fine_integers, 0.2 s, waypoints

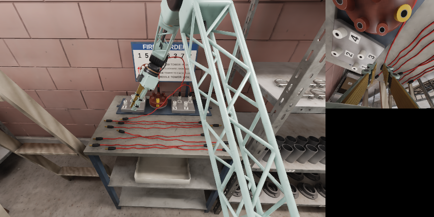R 826 220 80, -10 52 -85, -98 -19 0, 25. Base. Head -12 37. Camera 65 192 612, 78 -17 -60, -21 -98 0
82636,22009,7963,-21057,17328,6026,2535,0,0,0,-2110,6427

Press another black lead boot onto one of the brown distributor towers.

82510,22310,7787,-20856,17294,6145,2535,-1,-10,1,-2269,6427
